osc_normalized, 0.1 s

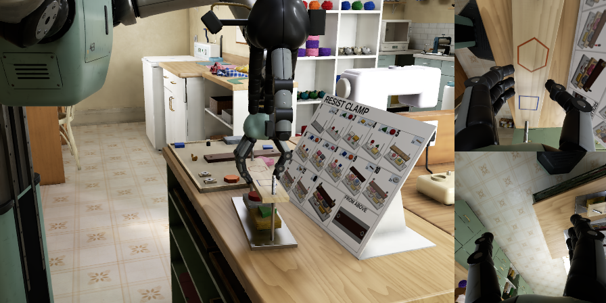R 455 -372 342, 0 0 -100, 0 100 0, 126, tips 0 -75 145, 23 74 147, 0 74 147, -23 74 147. L 480 16 123, -2 0 -100, 99 12 -2, 51, tips 0 35 144, 23 -34 146, 0 -34 146, -23 -34 146. Base. Camera 379 -945 461, 2 96 -28, 100 -2 0

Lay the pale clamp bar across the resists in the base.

[0.000, 0.000, 0.000, 0.000, 0.000, 0.000, -1.00, 0.000, 0.000, 0.000, 0.000, 0.000, 0.000, 0.000, 0.000, 0.000, 0.000, 0.000, 0.000, 0.000, 0.000, -0.012, 0.000, 0.000, 0.000, 0.43, 0.000, 0.000, 0.000, 0.000, 0.000, 0.000, 0.000, 0.000, 0.000, 0.000, 0.000, 0.000, 0.000, 0.000, 0.000]
